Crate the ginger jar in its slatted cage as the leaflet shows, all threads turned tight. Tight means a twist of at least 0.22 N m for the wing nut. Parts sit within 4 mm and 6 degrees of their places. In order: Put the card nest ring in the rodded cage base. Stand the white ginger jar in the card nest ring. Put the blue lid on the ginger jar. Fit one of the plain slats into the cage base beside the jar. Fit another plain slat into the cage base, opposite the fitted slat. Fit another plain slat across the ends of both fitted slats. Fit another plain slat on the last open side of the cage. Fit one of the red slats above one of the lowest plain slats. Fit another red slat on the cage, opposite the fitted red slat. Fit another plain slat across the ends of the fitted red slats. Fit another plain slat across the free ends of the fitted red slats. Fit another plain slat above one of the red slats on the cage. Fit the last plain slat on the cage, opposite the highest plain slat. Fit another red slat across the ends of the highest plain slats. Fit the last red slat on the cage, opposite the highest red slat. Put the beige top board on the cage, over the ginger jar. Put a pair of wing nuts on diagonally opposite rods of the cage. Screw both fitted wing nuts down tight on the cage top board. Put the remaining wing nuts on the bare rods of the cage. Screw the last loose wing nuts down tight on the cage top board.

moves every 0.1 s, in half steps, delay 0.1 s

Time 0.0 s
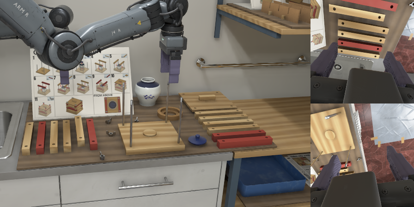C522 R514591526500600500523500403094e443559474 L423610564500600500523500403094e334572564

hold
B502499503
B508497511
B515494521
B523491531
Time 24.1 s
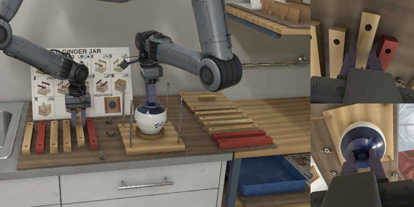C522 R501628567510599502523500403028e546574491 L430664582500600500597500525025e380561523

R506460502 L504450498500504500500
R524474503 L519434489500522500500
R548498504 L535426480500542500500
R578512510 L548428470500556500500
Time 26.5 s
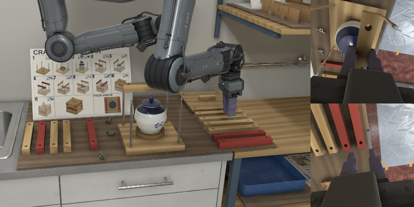C522 R571633556510599502523500403028e510574483 L511611562499600500523500403025e423579560

hold
L505502478
L510502456
L513502445
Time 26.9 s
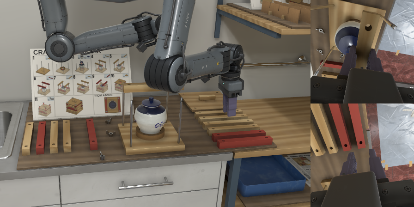C522 R571633556510599502523500403028e510574483 L511611561500600500524500403025e423579560

L513502447
L510506458
L505512474
L501514488
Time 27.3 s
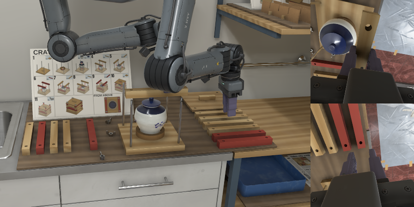C522 R571633556510599502523500403028e510574483 L513612550500600500524500403025e426578559

L500514496
L500510500
hold
hold
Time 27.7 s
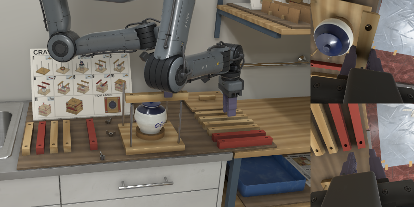C522 R571633556510599502523500403028e510574483 L514615548500600500523500403025e426578559

hold
L500526500
L500556500
L500582500
L500596500502500500500
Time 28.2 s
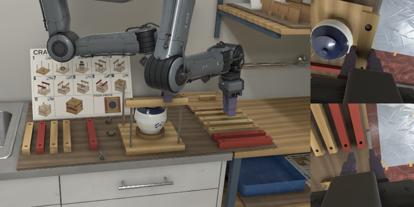C522 R571633556510599502523500403028e510574483 L514622548499600500524500403025e425578560

L500602500506500500500
L500602500508500500500
L500590500508500500500
L500574500506500500500
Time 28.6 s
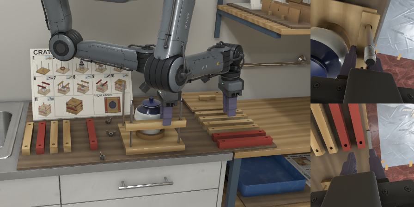C522 R571633556510599502523500403028e510574483 L514644548499600504524504403025e427578565

L502556500504500500500
L502538500502500500510
L500518500500500500506
hold
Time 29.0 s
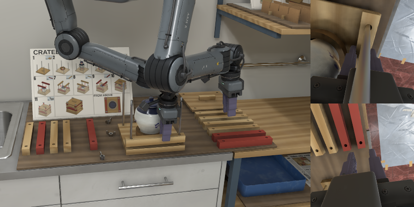C522 R571633556510599502523500403028e510574483 L514657548498600508524508403025e431577567

hold
hold
hold
L500496500
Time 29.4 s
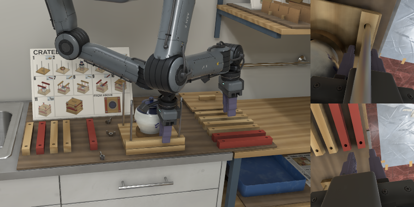C522 R571633556510599502523500403028e510574483 L514658548498600507524508403031e431577567

L500470498
L500448494
L505456474498500500500
L512472451494500498500
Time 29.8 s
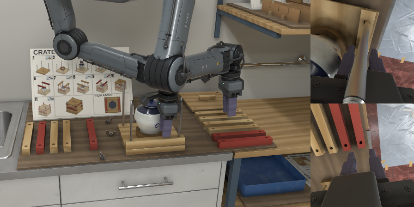C522 R571633556510599502523500403028e510574483 L514650547498600507524507403031e429578567

L512464428490500498500
L500446426490500498500
L474426465494500496500
L449414512
